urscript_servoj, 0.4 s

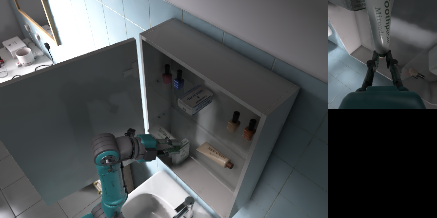R joints 10 71 107 -12 -111 70, 985 -160 1447, 85 -34 -40, 48 19 86, 18. Camera 607 -542 2203, 45 51 -73, 74 -67 -1
servoj([0.1675, 1.2310, 1.8683, -0.2054, -1.9430, 1.2236])
rq_move(207)

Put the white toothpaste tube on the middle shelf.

servoj([0.1566, 1.3664, 1.5134, -0.1868, -1.9697, 1.2758])
rq_move(222)
